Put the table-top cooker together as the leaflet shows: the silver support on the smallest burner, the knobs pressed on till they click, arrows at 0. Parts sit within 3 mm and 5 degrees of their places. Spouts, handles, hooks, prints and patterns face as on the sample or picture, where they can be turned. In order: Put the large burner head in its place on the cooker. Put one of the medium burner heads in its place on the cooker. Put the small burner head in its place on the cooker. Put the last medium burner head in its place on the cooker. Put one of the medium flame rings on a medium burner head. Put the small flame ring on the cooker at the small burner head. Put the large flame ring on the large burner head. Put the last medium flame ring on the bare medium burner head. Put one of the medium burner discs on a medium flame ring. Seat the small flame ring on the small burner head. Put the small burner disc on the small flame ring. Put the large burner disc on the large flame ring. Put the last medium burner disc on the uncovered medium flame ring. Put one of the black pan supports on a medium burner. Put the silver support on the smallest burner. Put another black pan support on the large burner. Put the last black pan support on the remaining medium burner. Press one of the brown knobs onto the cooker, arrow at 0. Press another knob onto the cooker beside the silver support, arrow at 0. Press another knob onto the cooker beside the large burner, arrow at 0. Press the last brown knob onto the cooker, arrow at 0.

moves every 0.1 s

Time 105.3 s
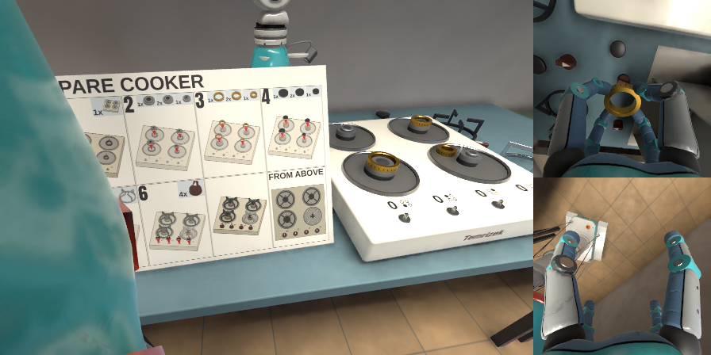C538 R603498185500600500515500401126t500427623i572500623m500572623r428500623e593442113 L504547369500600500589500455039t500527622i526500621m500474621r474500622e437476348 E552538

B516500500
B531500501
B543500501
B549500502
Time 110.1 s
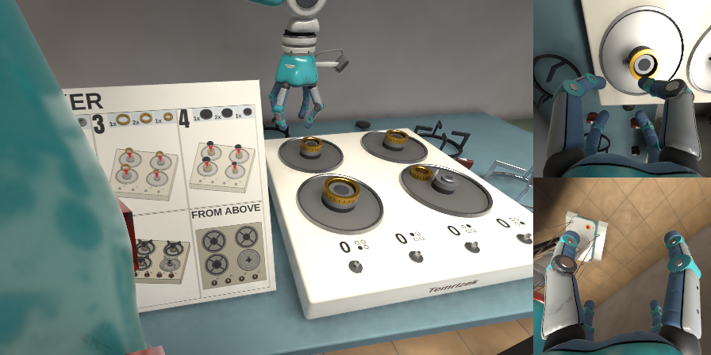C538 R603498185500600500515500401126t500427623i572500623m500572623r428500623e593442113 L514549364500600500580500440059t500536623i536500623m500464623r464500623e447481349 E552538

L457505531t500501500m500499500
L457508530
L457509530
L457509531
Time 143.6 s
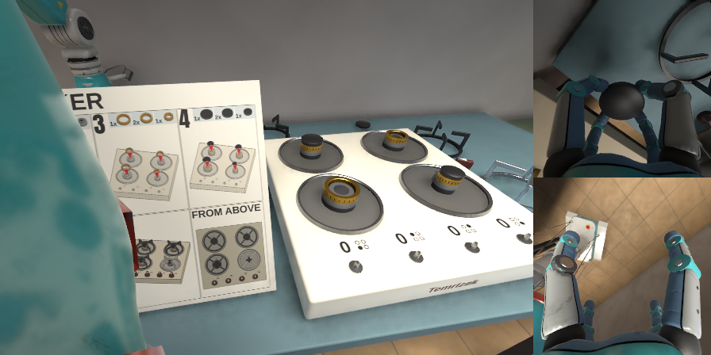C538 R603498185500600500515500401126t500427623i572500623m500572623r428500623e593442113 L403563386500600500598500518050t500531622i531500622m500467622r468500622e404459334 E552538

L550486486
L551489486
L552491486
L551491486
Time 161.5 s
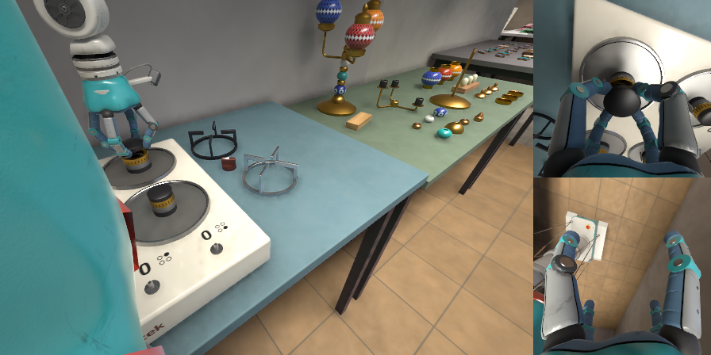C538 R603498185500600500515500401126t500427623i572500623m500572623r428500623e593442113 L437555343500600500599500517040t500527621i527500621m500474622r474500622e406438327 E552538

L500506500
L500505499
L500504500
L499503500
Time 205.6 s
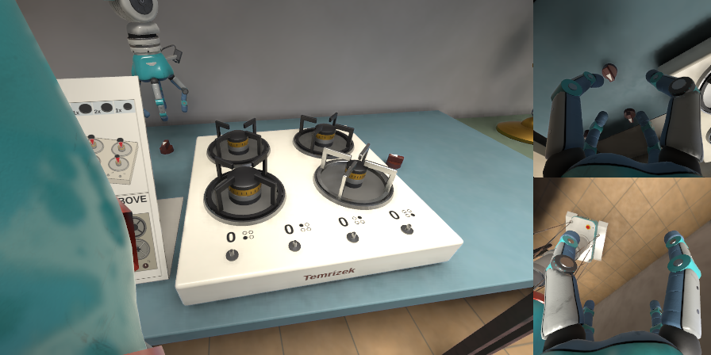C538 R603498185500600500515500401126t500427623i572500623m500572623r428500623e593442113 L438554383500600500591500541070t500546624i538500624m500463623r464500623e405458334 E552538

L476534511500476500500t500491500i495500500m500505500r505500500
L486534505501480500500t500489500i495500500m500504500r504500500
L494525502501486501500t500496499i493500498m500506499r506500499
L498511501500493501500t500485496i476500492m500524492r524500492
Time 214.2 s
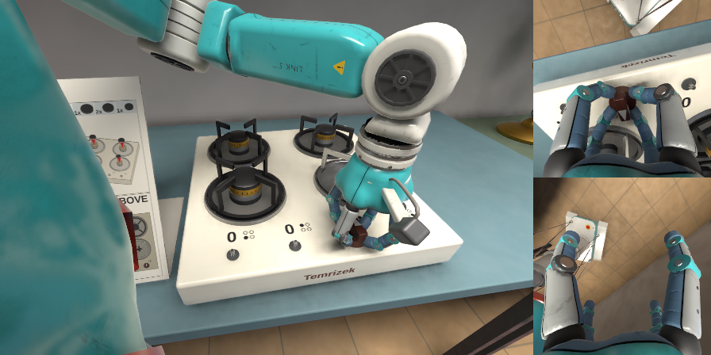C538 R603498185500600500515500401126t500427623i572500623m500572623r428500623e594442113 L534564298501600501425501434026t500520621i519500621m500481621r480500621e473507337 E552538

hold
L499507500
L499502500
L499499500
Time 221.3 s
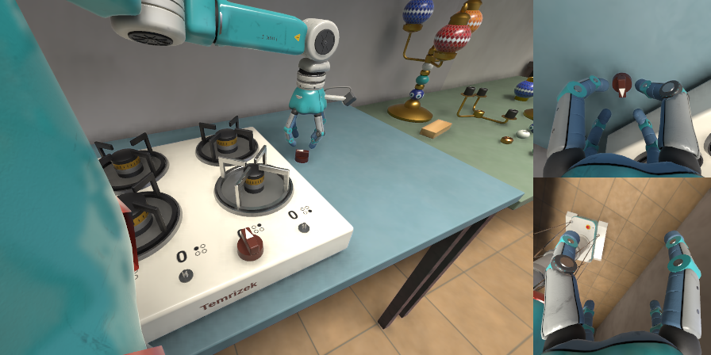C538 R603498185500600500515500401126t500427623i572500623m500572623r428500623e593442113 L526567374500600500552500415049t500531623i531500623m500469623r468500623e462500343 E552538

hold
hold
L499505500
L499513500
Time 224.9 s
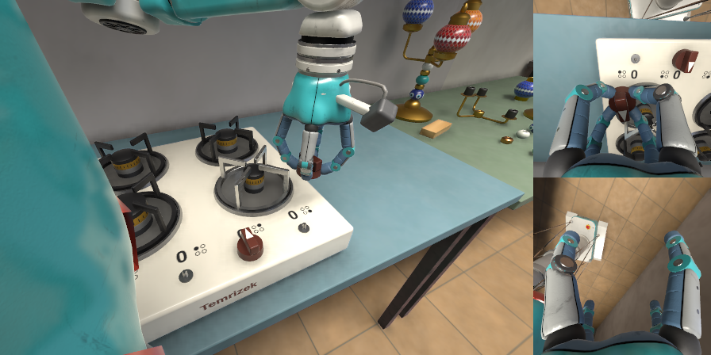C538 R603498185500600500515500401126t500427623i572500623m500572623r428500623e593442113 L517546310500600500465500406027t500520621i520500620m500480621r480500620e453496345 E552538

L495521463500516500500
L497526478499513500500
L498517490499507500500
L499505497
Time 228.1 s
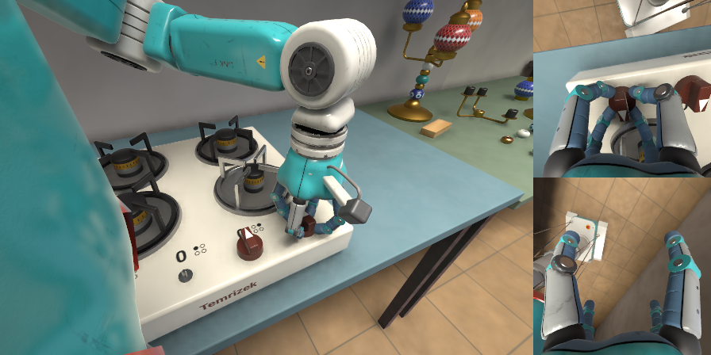C538 R603497185500600500515500401126t500427623i572500623m500572623r428500623e593442113 L516564302500600500452500412027t500521621i521500621m500480621r480500621e455507340 E552538

Lt500501500i501500500m500499500r499500500
Lt500502500i502500500m500498500r498500500
Lt500502499i502500499m500498499r498500499
hold
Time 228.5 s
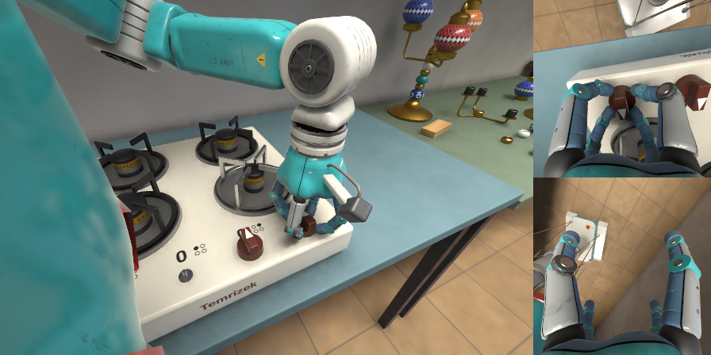C538 R603497185500600500515500401126t500427623i572500623m500572623r428500623e593442113 L516563302500600500452500412033t500524621i524500621m500477621r477500621e455507340 E552538

Lr499500500
Lm500498500
L500490500t500504501i504500501m500495501r495500501
L500474500t500505502i506500502m500494502r494500502
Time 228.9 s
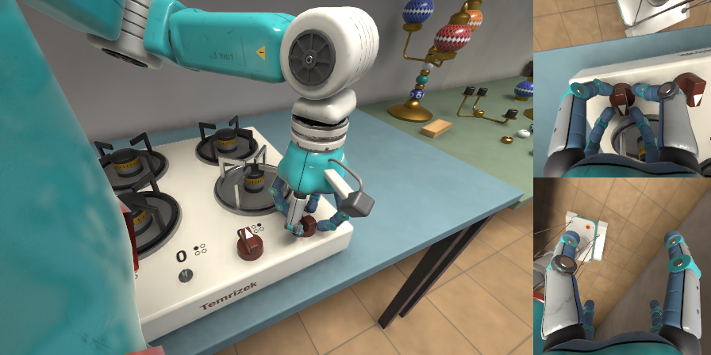C538 R603497185500600500515500401126t500427623i572500623m500572623r428500623e593442113 L516560302500600500452500412039t500526621i526500621m500474622r475500621e455506341 E552538

L497462506500497500500t500505502m500495502r494500502
L491460517500491500500t500503501m500496501
L483468530500485500500i502500501r498500501
L478480541500483500500t500501500
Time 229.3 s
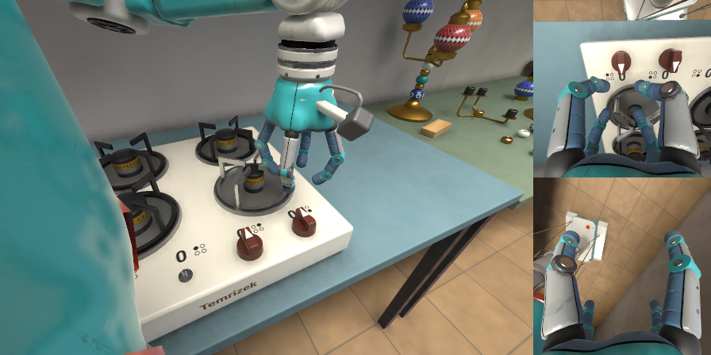C538 R603498185500600500515500401126t500427623i572500623m500572623r428500623e593442113 L511545312501600500467500406047t500530623i530500623m500469623r470500623e449496345 E552538

L475489546500482501500t500501500r499500500
L474494548500482501500
L474496548500482500500
L474497548501482500500
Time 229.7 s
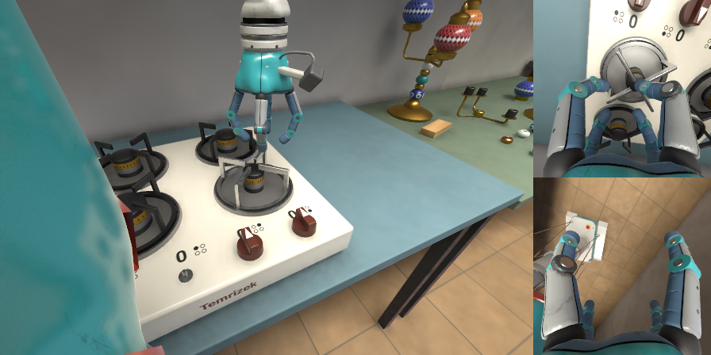C538 R603497185500600500515500401126t500427623i572500623m500572623r428500623e593442113 L500543333500600500494500400048t500531623i531500623m500469623r469500623e431484346 E552538

L474497548501482500500
L474497548500482500500
L473497548500482500500
L473497548500482500500
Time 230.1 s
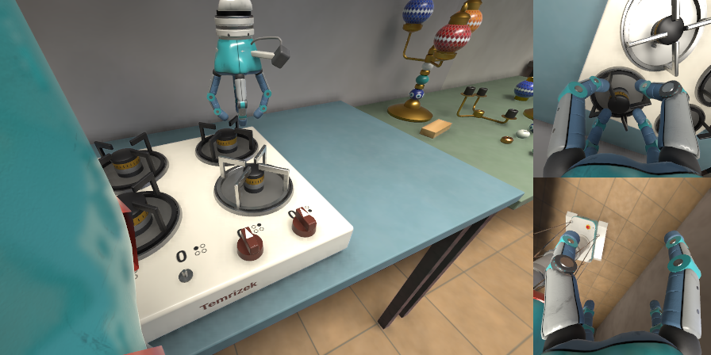C538 R603497185500600500515500401126t500427623i572500623m500572623r428500623e593442113 L488542355500600500521500402048t500531623i531500623m500469623r469500623e419474343 E552538

L474497548501482500500
L474497548501482500500
L476497545500484501500
L479497540500486501500
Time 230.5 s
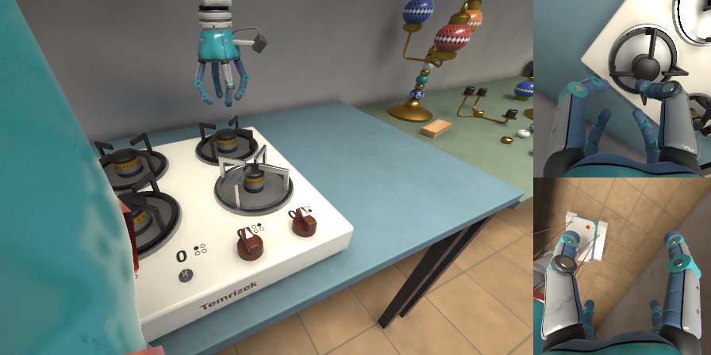C538 R603497185500600500515500401126t500427623i572500623m500572623r428500623e593442113 L478541375500600499546500411048t500531623i531500623m500469623r469500623e416470342 E552538

L485498527501489500500
L493498512
hold
hold
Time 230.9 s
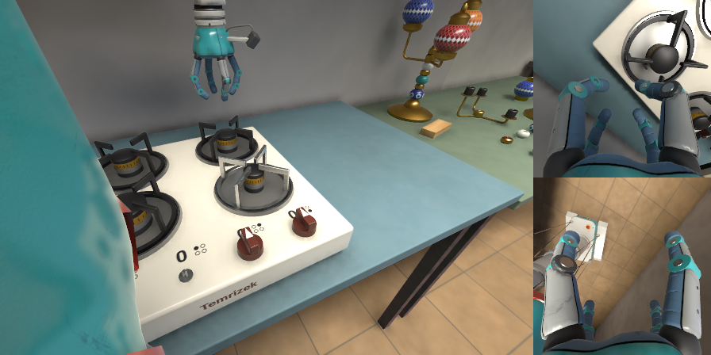C538 R603497185500600500515500401126t500427623i572500623m500572623r428500623e593442113 L475541381500600500552500415048t500531623i531500623m500469623r469500623e416471342 E552538

hold
hold
B499500499
B492500495
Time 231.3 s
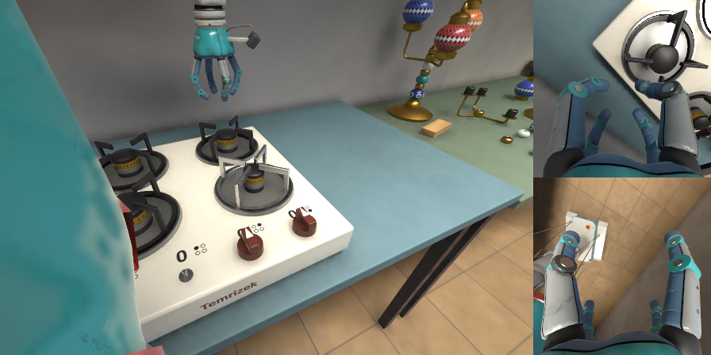C538 R603498185500600500515500401126t500427623i572500623m500572623r428500623e593442113 L475541380500600500552500415048t500531623i531500623m500469623r469500623e416470342 E552538

B479500487
B466501478
B454500471
R497498497 L498498498 B447500467
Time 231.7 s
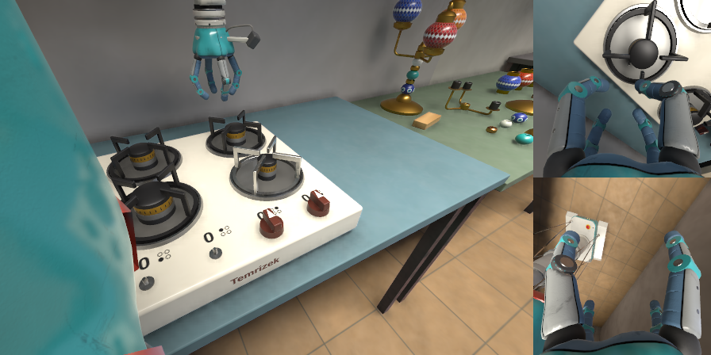C538 R603498185500600500515500401126t500427623i572500623m500572623r428500623e596442116 L475541380500600500552500415048t500531623i531500623m500469623r469500623e417470343 E552538

B444500461
L501499500 B445500459
B451499460
B462499464
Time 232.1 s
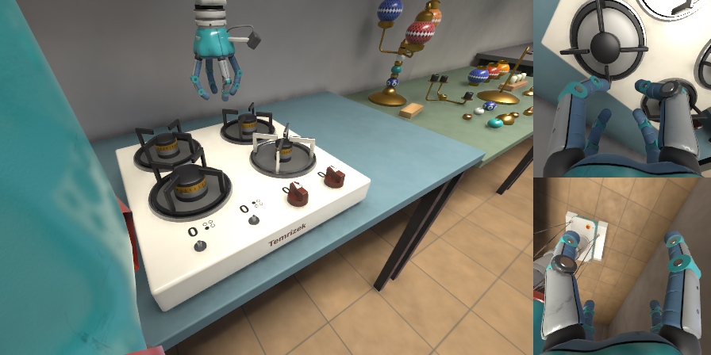C538 R603497185500600501515501401126t500427623i572500623m500572623r428500623e596442116 L475541381500600501552500414048t500531623i531500623m500469623r469500623e417471343 E552538

B475499469
B487499479
B489499493
R501499502 L499500501 B480500507
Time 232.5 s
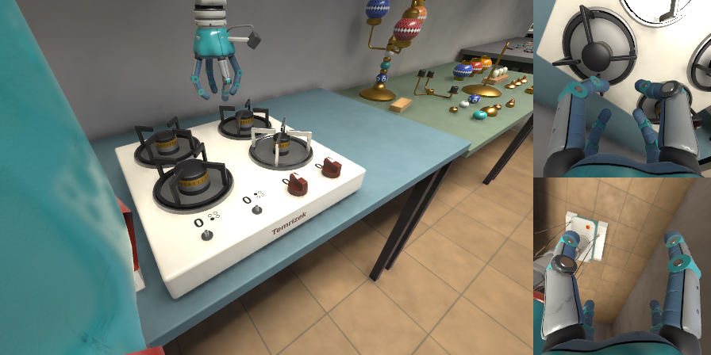C538 R603498185499600500515500401126t500427623i572500623m500572623r428500623e592441112 L475541380500600500552500414048t500531623i531500623m500469623r469500623e416470342 E552538

B468499519
L495496496500500499500 B457500526
R497498498 L497497498 B448501531
B442501539
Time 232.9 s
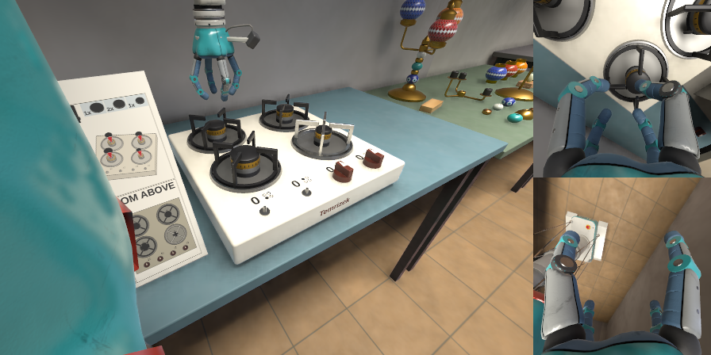C538 R604498185500600500515500401126t500427623i572500623m500572623r428500623e595442114 L475541380500600500552500414048t500531623i531500623m500469623r469500623e420471345 E552538

L498499500 B441501546
B443501546
B448502545
B456502541
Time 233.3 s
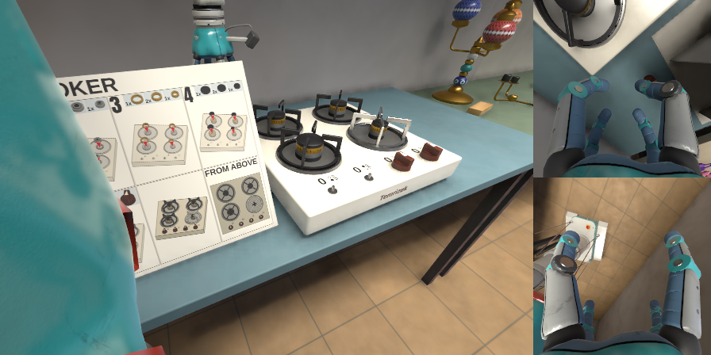C538 R604498185500600500515500401126t500427623i572500623m500572623r428500623e594442114 L474540381500600500552500414048t500531623i531500623m500469623r469500623e416470342 E552538

R501499501 B467502536
B480503528
L502500501
hold
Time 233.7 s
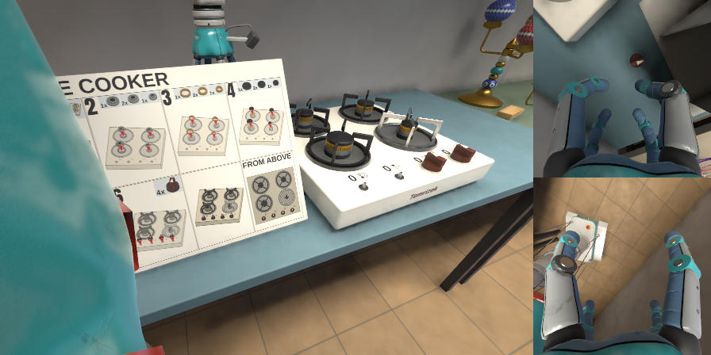C538 R603497185500600500515500401126t500427623i572500623m500572623r428500623e594442113 L475541380500600500552500414048t500531623i531500623m500469623r469500623e416470342 E552538

R502500501 L504500501
hold
hold
hold
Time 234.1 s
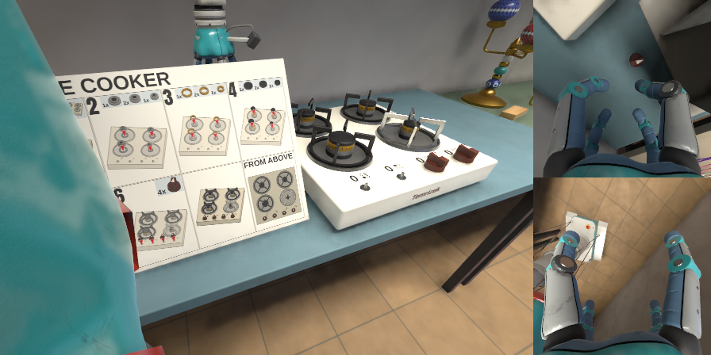C538 R603497185500600500515500401126t500427623i572500623m500572623r428500623e594442114 L475541380500600500552500415048t500531623i531500623m500469623r469500623e416471342 E552538

hold
hold
hold
hold
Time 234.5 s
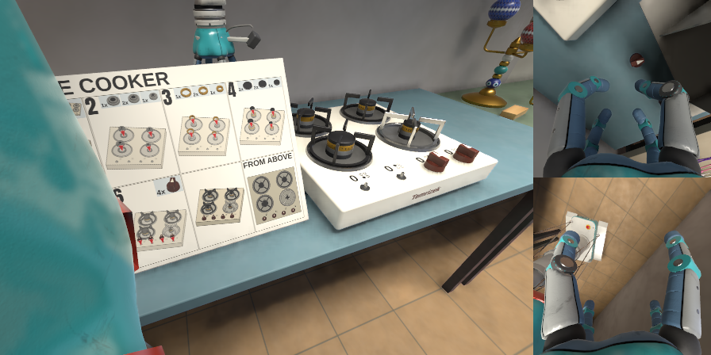C538 R603497185500600500515500401126t500427623i572500623m500572623r428500623e593442113 L475541380500600500552500415048t500531623i531500623m500469623r469500623e416471342 E552538

L501499492500487500500t500501500i501500500r499500500 B500500500
L502501485500475500500
L502504483500470500500
L502508484500470500500
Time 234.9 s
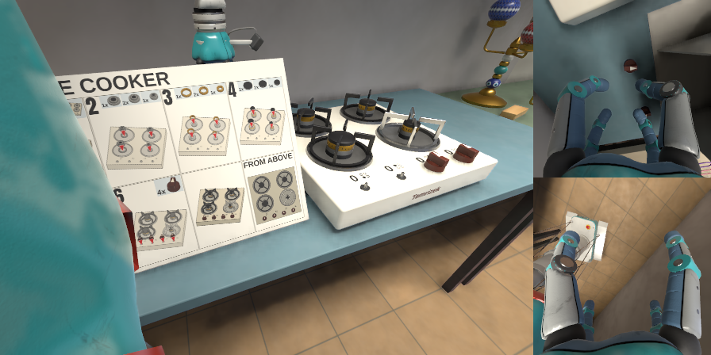C538 R603498185500600500515500401126t500427623i572500623m500572623r428500623e593442113 L476542375500600500579500438049t500532623i531500623m500469623r468500623e415470341 E552538

L501512488500470500500
L501515491500470500500
L501516493500470500500
L500516494500470500500
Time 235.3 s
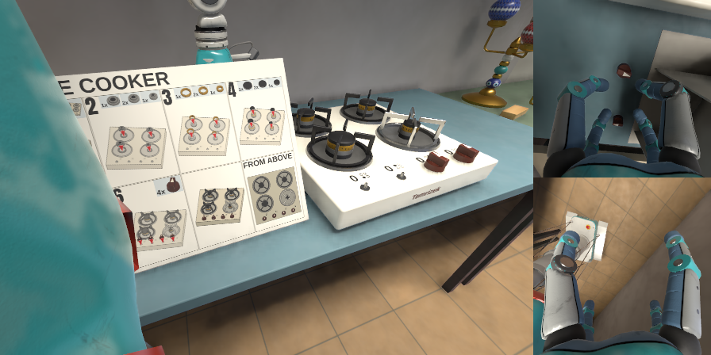C538 R603498185500600500515500401126t500427623i572500623m500572623r428500623e593442113 L477549371500600500598500479049t500532623i532500623m500469623r468500623e414472341 E552538

L500516496500470501500
L500517497500470500500
L500517498500470500500
L499517498500470500500
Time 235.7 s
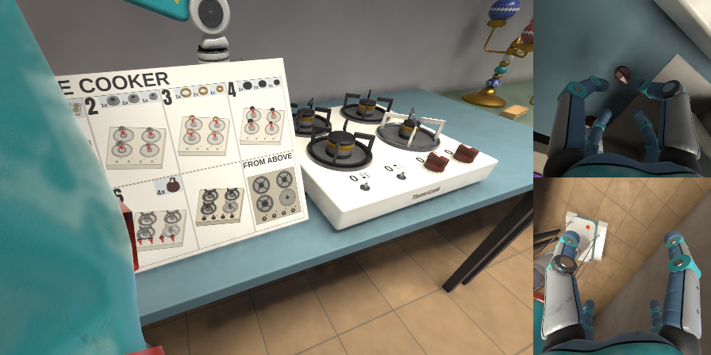C538 R603497185500600500515500401126t500427623i572500623m500572623r428500623e593442113 L477557370500600500597500525049t500532623i532500623m500469623r468500623e415477341 E552538

L500517499500470500500
L500517499500470500500
L499517499500470500500
L499516499500472500500
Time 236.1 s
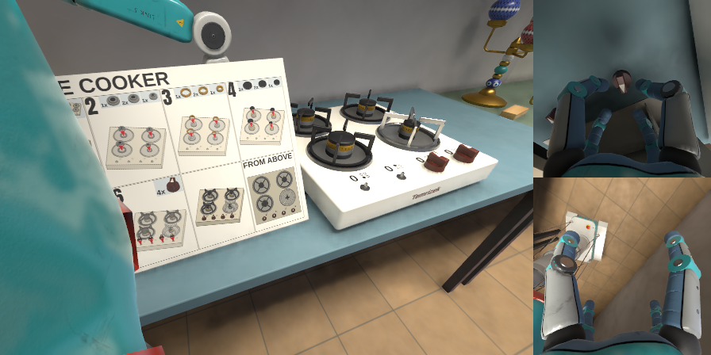C538 R603497185500600500515500401126t500427623i572500623m500572623r428500623e593442113 L477565370500600500576500565049t500532623i532500623m500469623r468500623e416483341 E552538

L500509500500483500500
L500502500
hold
hold
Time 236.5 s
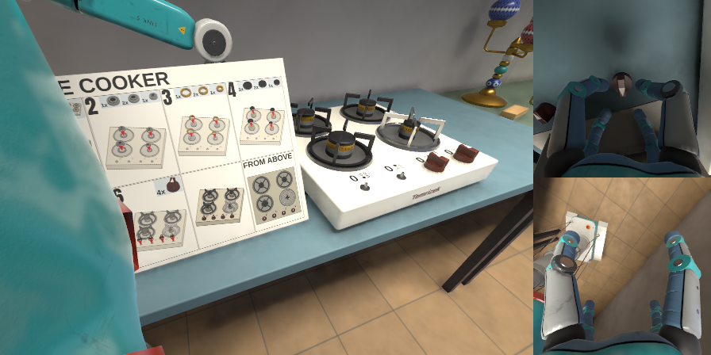C538 R603498185500600500515500401126t500427623i572500623m500572623r428500623e593442113 L477567370500600500569500572049t500532623i532500623m500469623r468500623e416485340 E552538

L499505500
L499513501
L500521501
L500524500t500497500i497500500m500502500r503500500
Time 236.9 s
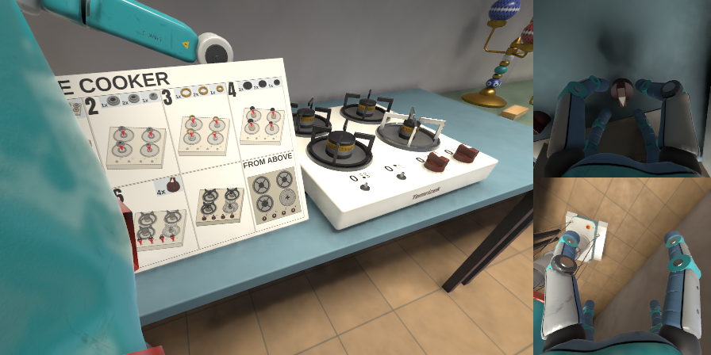C538 R603497185500600500515500401126t500427623i572500623m500572623r428500623e593442113 L477574370500600500569500572049t500532623i531500623m500469623r468500623e418489340 E552538

L500519499t500493498i489500497m500510497r511500497
L499511499t500498500i498500500m500502500r502500500
L499505500t500492498i488500496m500512496r512500496
Lt500502501i503500501m500497501r497500501
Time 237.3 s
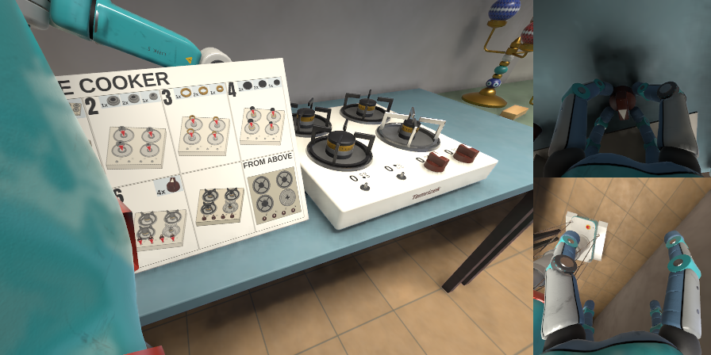C538 R603497185500600500515500401126t500427623i572500623m500572623r428500623e593442113 L476579370500600500569500572034t500525622i523500621m500477621r477500621e419493340 E552538

hold
Lt500499501i504500502m500499502r496500502
Lt500491501i502500501m500506501r498500501
Lt500497499i494500499m500505499r505500499
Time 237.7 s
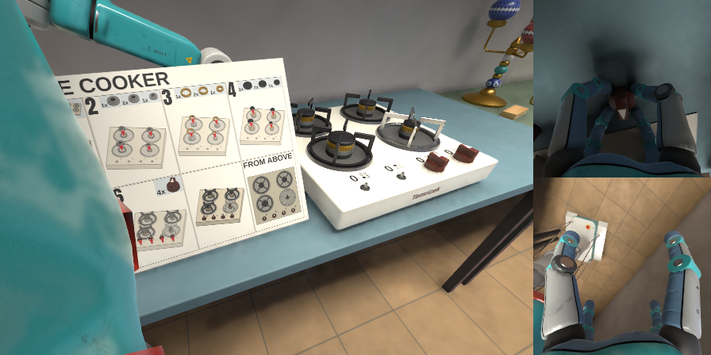C538 R603498185500600500515500401126t500427623i572500623m500572623r428500623e593442113 L477579370500600500569500572032t500522623i527500623m500477623r473500623e419493340 E552538

Lt500486493i475500489m500521490r524500490
Lt500499500i495500500m500499500r504500500
Lt500500501i500500501m500501500
Lt500486494i481500491m500520490r519500491
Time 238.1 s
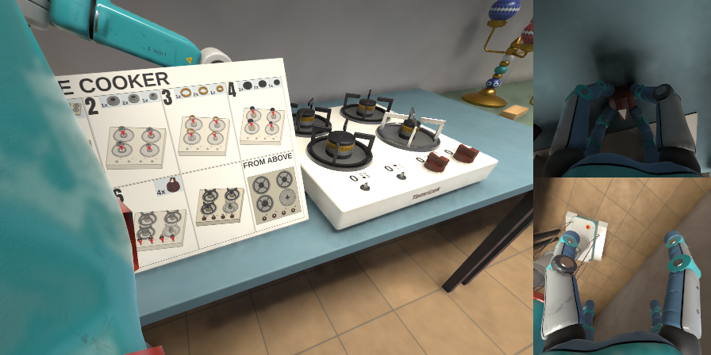C538 R603497185500600500515500401126t500427623i572500623m500572623r428500623e593442113 L477579370500600500569500572031t500522623i522500623m500478622r477500623e419493340 E552538

Lt500473483i464500474m500537474r535500475
Lt500469477i459500465m500541465r541500465
Lr539500467
Lt500471479i461500467
Lm500540466
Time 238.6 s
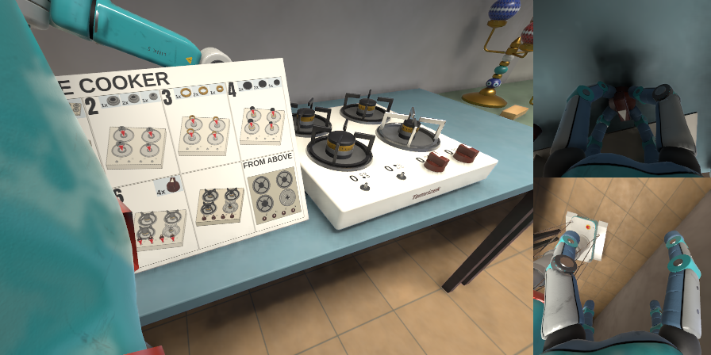C538 R603497185500600500515500401126t500427623i572500623m500572623r428500623e593442113 L477579370500600500569500572026t500520621i520500621m500480621r480500621e419493340 E552538

hold
L500496499
L500482500
L501466501500504501500
L509457507500516500500
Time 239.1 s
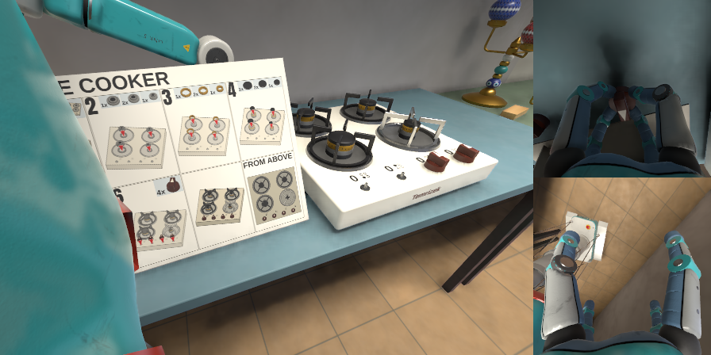C538 R603497185500600500515500401126t500427623i572500623m500572623r428500623e593442113 L477572370500600500571500570026t500520621i520500621m500480621r480500621e418488340 E552538

L518456515500527500500
L527461522500532500500
L532466526500533500500
L535469527500533500500
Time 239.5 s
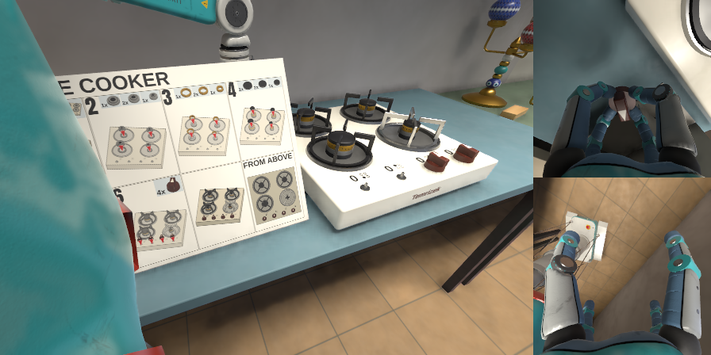C538 R603498185500600500515500401126t500427623i572500623m500572623r428500623e593442113 L488555379500600500595500532026t500520621i520500621m500480621r480500621e426484344 E552538

L537470527500534500500
L541473522500534500500
L544476515500534500500
L547482502500534500500
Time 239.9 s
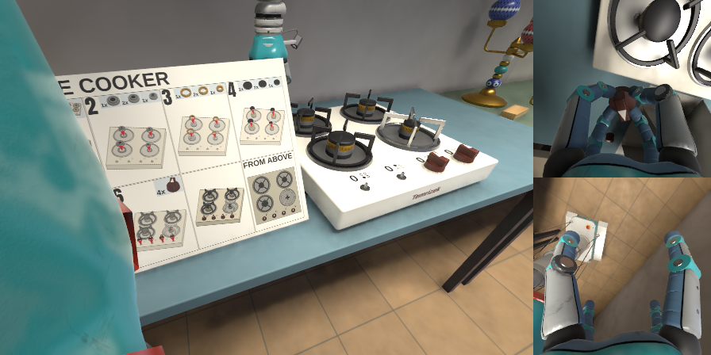C538 R603497185500600500515500401126t500427623i572500623m500572623r428500623e593442113 L506543389500600500598500482026t500520621i520500621m500480621r480500621e446484348 E552538

L548489489501533499500
L546495476501533499500
L542497468500533500500
L539498464500533500500
